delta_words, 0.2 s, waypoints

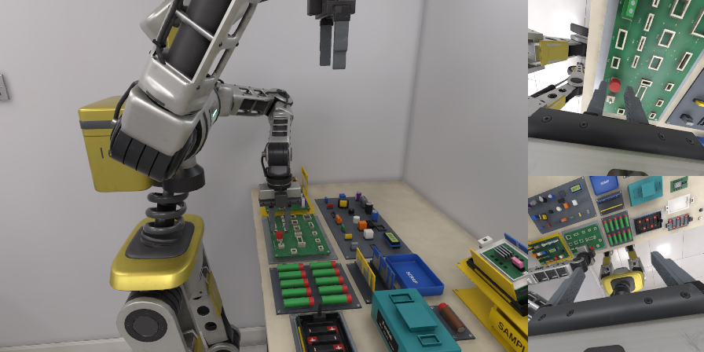R 124 26 660, 0 100 0, 3 0 -100, 110. L 32 466 841, 0 100 0, 100 0 9, 29. Base. Camera 523, -1 35 94, 100 3 0

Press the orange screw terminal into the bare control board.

R right 0 L right 13 up 9 away 7 ccw 13 close 5 B500500500
